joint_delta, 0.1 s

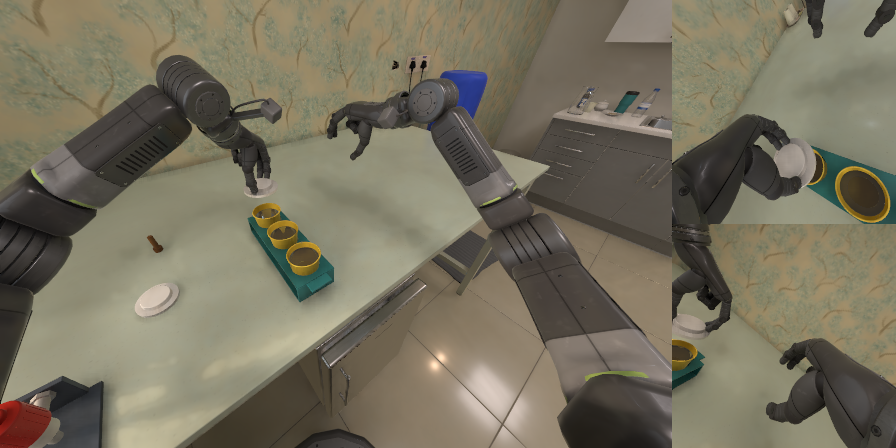R joints 79 30 -40 80 72 -63 -5, 638 -110 1227, 37 33 -87, 64 58 50, 62, tips 15 9 125, 23 85 126, 6 85 125, -10 40 66, -21 39 60. L joints 96 27 -66 84 65 -89 41, 578 99 1173, 0 0 -100, -98 20 0, 49, tips 15 -11 124, 24 -75 125, 6 -75 125, -10 -42 57, -22 -41 52. Torso joints 324. Base. Head -8 38. Camera 89 -12 1427, 77 -11 -63, -14 -99 0

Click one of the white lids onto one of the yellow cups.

Rt500499500i500500500m500500500r500499500l501500500 L495501498501497504501485t500492499i500503500m500504499r499500501l501501501 B500500500 E501500
